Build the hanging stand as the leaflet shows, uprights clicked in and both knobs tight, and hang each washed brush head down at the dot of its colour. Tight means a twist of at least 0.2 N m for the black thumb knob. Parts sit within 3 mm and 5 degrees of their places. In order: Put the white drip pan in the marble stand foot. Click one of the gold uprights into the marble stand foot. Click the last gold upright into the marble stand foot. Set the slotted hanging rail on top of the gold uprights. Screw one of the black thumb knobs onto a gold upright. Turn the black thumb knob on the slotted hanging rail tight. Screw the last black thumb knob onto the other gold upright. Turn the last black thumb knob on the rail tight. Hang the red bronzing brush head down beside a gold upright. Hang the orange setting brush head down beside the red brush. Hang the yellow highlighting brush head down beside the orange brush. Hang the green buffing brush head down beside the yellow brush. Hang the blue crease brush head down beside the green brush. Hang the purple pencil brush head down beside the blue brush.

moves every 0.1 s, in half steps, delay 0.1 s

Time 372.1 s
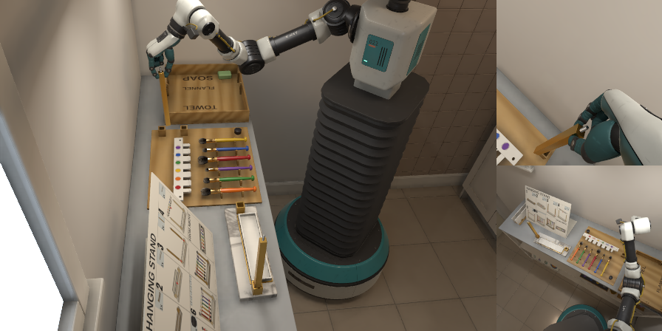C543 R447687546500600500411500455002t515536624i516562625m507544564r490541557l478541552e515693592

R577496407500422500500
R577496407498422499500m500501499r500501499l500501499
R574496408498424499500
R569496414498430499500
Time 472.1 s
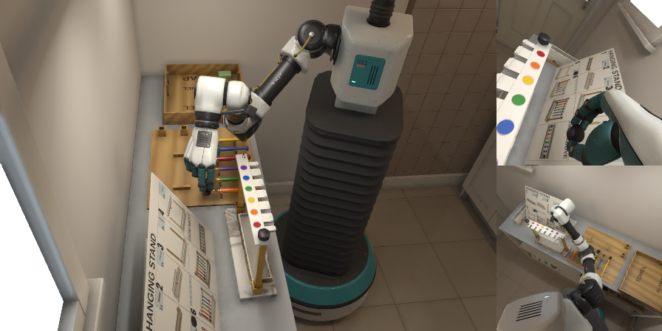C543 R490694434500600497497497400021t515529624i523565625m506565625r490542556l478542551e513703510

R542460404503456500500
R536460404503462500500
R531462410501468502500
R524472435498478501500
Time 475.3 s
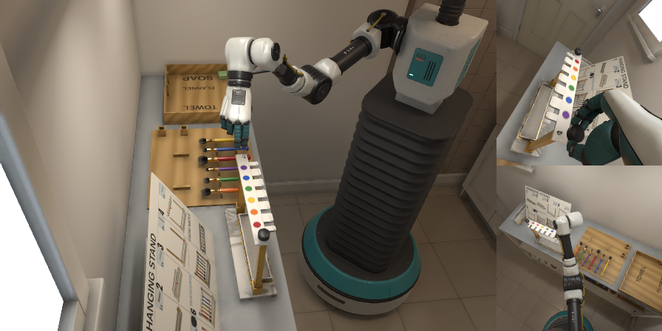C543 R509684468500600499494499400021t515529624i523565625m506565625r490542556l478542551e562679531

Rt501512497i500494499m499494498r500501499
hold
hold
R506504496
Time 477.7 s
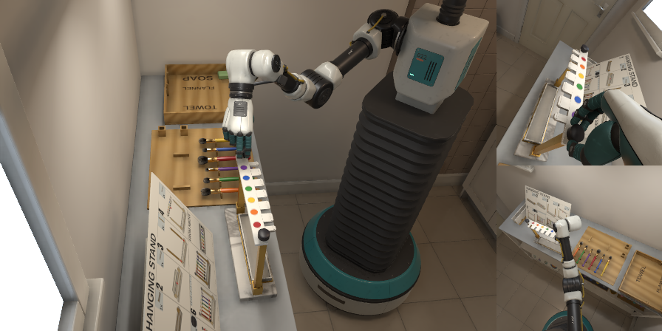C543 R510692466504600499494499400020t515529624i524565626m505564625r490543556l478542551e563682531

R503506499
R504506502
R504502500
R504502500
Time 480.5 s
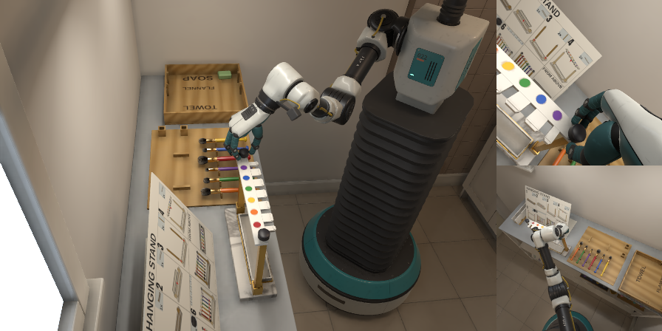C543 R510694466501600501417501445027t515526624i524567626m506567625r490543556l478542551e578691522

R502496501498382499500r500499501l500499501
R504496502498384499500r500499502
R504494502498406499500t500505500i500495500m500495500r500498510l501498509
R504494502498490499500l501498508
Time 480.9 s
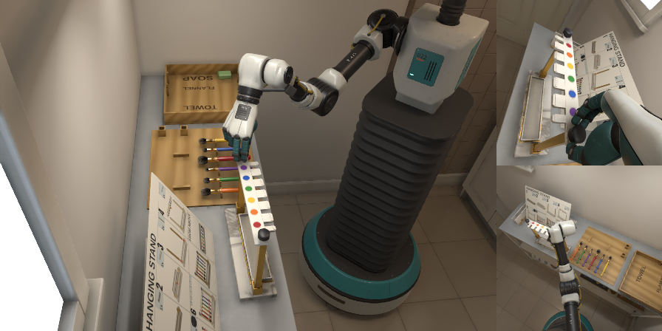C543 R510694466500600501483501401025t515526624i524566626m506566625r490541559l478540553e566686530

R504496500498574499500t501500500i500494500m500495500
R506498501500610500500t501504499i500498499m500498499
R504496500502618501500t502510497i499497498m500497498r500500499l500500499
R502498501502618501500t502516496i499495498m500493497r500500497l501500497
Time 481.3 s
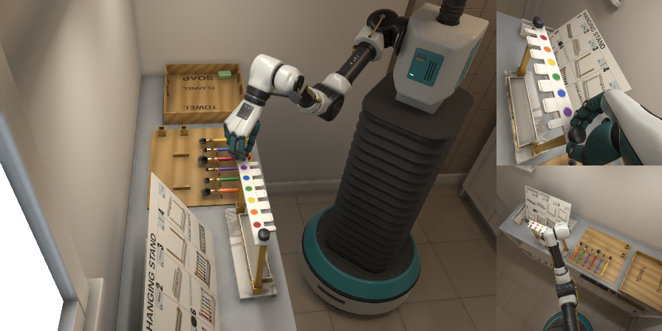C543 R511694466501600500424501434022t515528624i524563625m506566626r490541565l479539559e577692524

R502496501502616501500m499492497
R502496501504612502500r500500497l501501497
R504496502504604502500i499493498r500500497
R504494502502582501500l500500498
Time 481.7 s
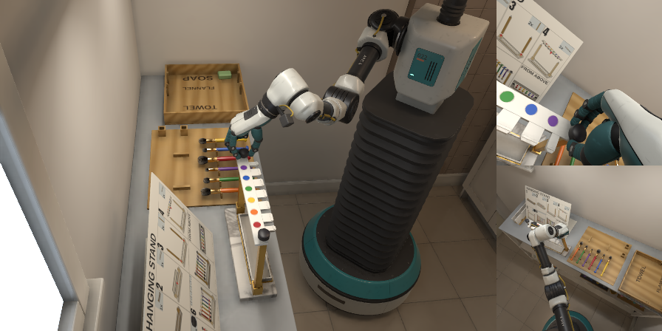C543 R510694466501600500401501511020t515530624i524564625m506565625r490541561l479540555e583683515

R504494502502556501500m500492497r500500497l500500498
R504494502502540501500
R504494502502536501500r500501497l500501498
R504496502500538500500
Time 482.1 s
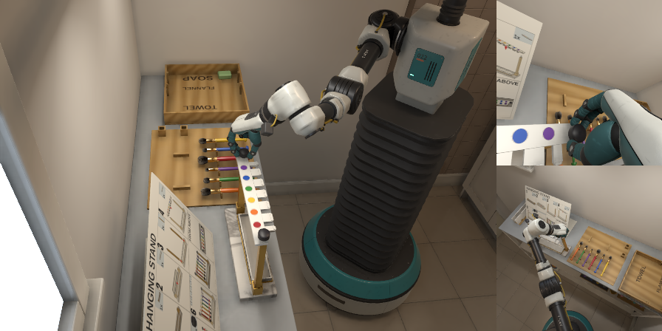C543 R510694466501600500411501545020t515529624i524563625m506565625r490541558l479540553e582672512

R504496502500538500500t501512497i498494498
R504494502500516500500t500506499i499497500m500496499
R505494503500486500500t500499500i500501500m500501500r500499501l500499501
R505496503500468500500t500498500i501502500m500502500
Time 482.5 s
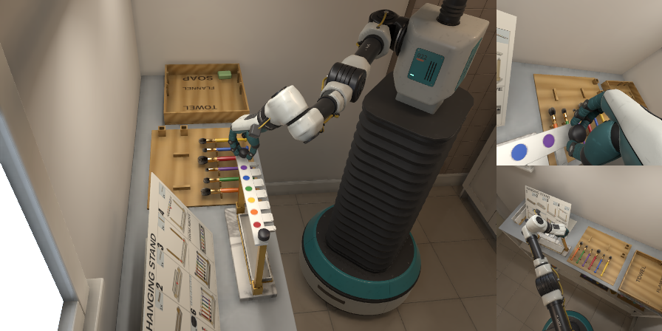C543 R510694466501600500416501555022t516528625i524564626m506566626r490541557l479540552e582666511

R505496503500464500500t500498500i500502500m500503500l500500501
R504496502500464500500i500501500
R504496500500464500500m500501500
R504498500500452500500
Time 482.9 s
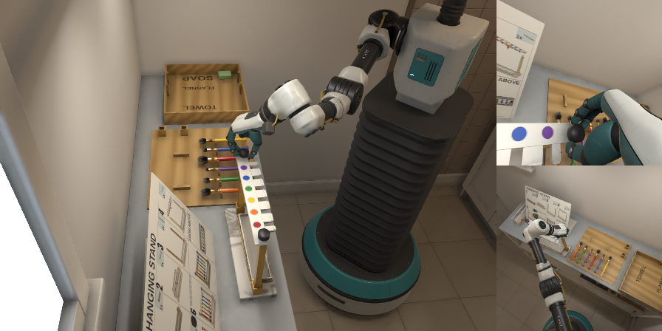C543 R510694466501600501405501530026t516526624i524567626m506568626r491540558l478540553e583677513

R504498502498428499500
R502498501498408499500
R501496503497394501500
R504496502497386501500i500501500r500500502l500500501
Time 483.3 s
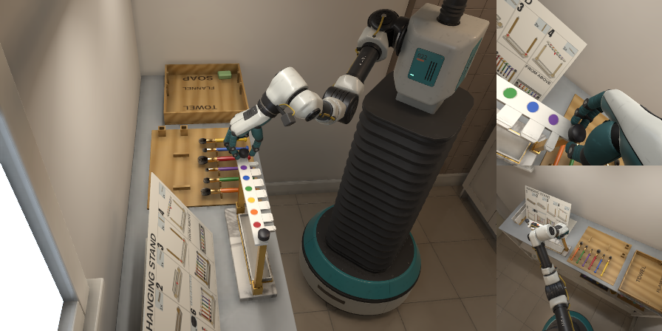C543 R510694466501600500406501467026t516526624i524566626m506568626r491540558l478540553e581690520

R504496502500382500500m500499500r500500503l501499502
R502496501500382500500r500500504l501498503
R502494501498384499500i499500500r500500504l501498503
R504494502496400498500t499505500i499494500m500494500r499500505l500500504
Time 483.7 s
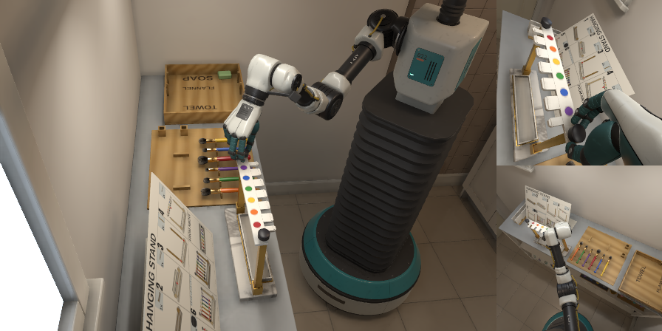C543 R510694466500600501466501406026t516526625i524567626m506568626r491540563l479538556e569689529

R504496502498480499500t499503500
R504496500501568498500t499500500i500494500m500494500
R505498498501610498500t501505499i499497499m500498499
R504498500500620500500t502512497i499496498m500496497r500500498l500500498
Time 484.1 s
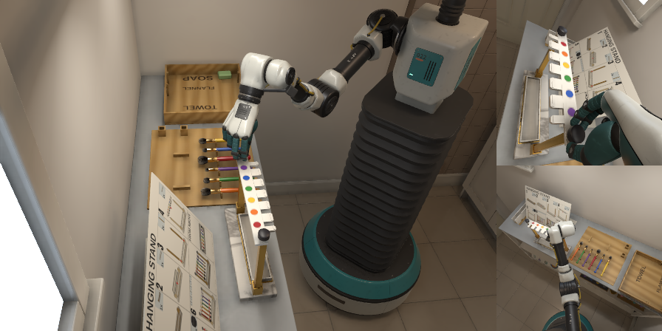C543 R510694466501600500443501418022t514526625i524563626m506564626r490540566l479539559e573691527

R504498502502618501500t503517495i499494497m500494496r500500497l501500497
R504498502502618501500m500493497
R504496500504614502500r500500497l501501497
R503496499504608502500i498492498r500500497
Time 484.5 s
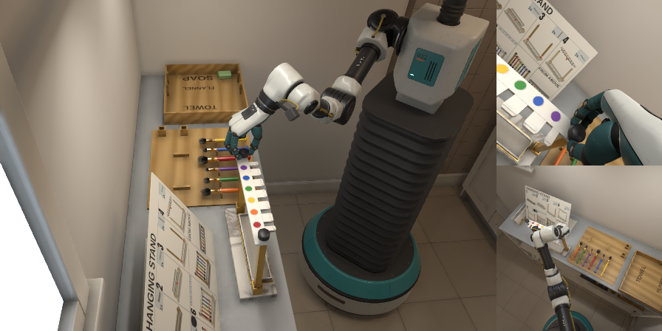C543 R510694466501600500401501490020t515529624i524564625m506565625r490540563l479539556e582687517

R503496499502584501500l500500498
R504494500502560501500t503514496r500501497l500500498
R504496502502544501500t503513497i499493498l500500498
R504496502502538501500t503509498i499494499m500495498r500501497l500501498
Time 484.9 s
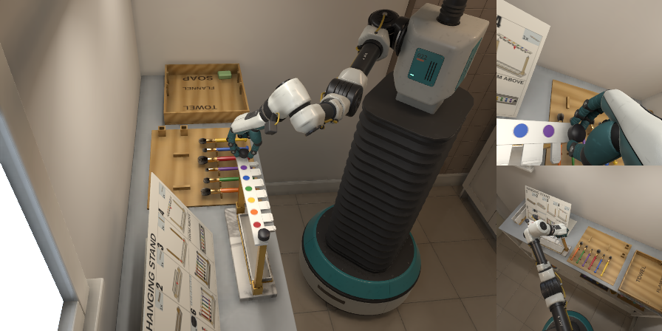C543 R510694466501600500408501539020t515529624i524564625m506564625r490541559l479540553e583675513

R504496500500538500500r500501497l500501498
R504496500500538500500
R504496500500520500500t501505499i499497499m500497499r500500499
R504496500500490500500t499500500i500500499m500499500r500499502l500499501
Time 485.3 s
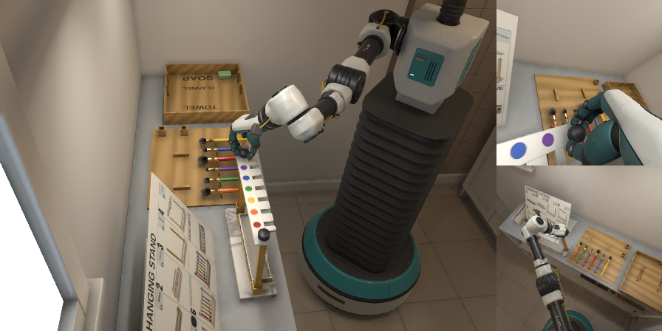C543 R510694466501600500419501559021t516529624i524564626m506565625r490541557l478541551e581663511

R504496500500468500500t500498500i500502500m500502500
R504496500500462500500t500497500i500502500m500503500
R504496502500462500500
R504496502500462500500t500499500i500501500
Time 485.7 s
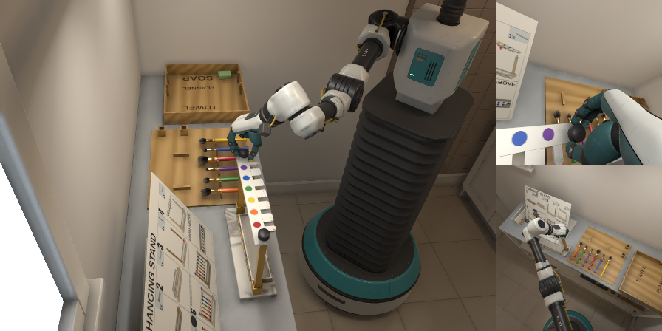C543 R510694466501600500407501537027t516526624i524567626m506568626r490540559l478540553e583675513

R504496502500452500500
R504498502500428500500
R504498502498406499500
R501496503498394499500
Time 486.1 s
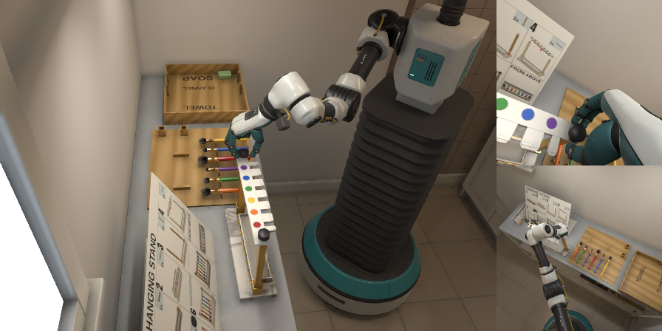C543 R511694466502600500401502486027t516526624i524568626m506568626r490540559l478540553e582687518

R501496503497388501500
R504496502497384501500r500500501l501500502
R504496502500384500500r500500502
R502494501500384500500r500498503l500500504
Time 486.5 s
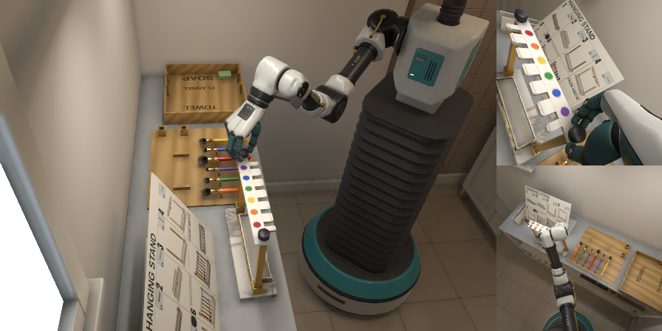C543 R510694466500600501447501415027t516526624i524568626m506568626r490540560l479540554e572691527

R502496501498392499500r500498503l500500503
R504494502496432498500r500500502l500500503
Rr500500502
Rl500500502
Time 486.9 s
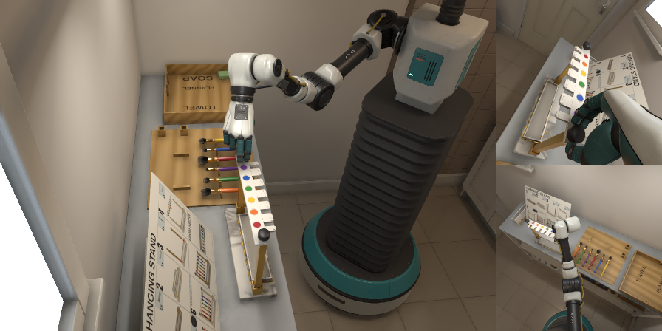C543 R510694466500600500496500400027t516526624i524568626m506568626r490539563l478540558e564684531

R504496502501500498500r500500502
hold
Rr500501501l501500501
Rr500501501
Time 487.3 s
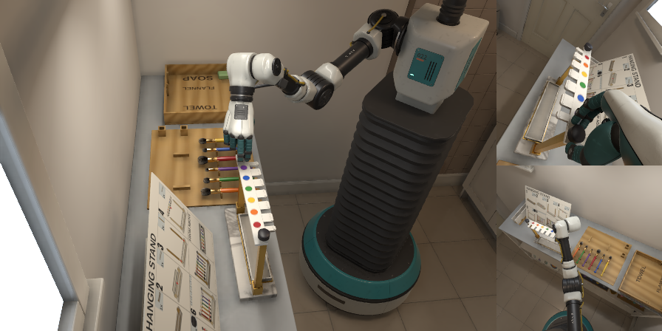C543 R510694466501600500496500400027t516526624i524568626m506568626r490539565l478540559e564683531

Rr500501501
R503496499500526500500t499505500i500493500m500494500
R503494499502574501500
R505494498502606501500t500505500i500493500m500494500
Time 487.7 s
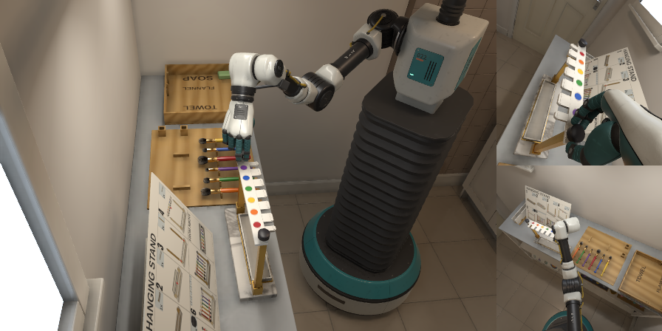C543 R510694466501600501471501404023t514527625i524564626m506565626r490540566l479540560e568687530

R507496499501616503500t501504499i499496499m500498499
R504496500501618503500t503510498i499495498m500496498r500500498l500500498
R504496502501616503500t504515495i498493497m500493496r500500497
R504496502502614501500t503515495m500492496l500500497
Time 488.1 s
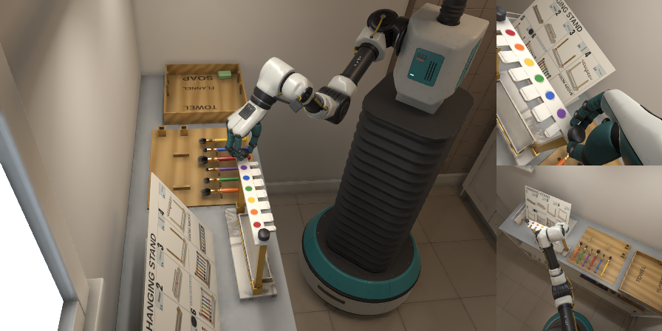C543 R510694466501600499408501460021t514528624i524563626m506565626r490540564l479540558e580690521

R504496500502610501500r500500497
R504494500504596502500t502514496i499492497r500500497l501500498
R504494500504572502500r500500497l501501498
R504494502502550501500r500500497l501501498
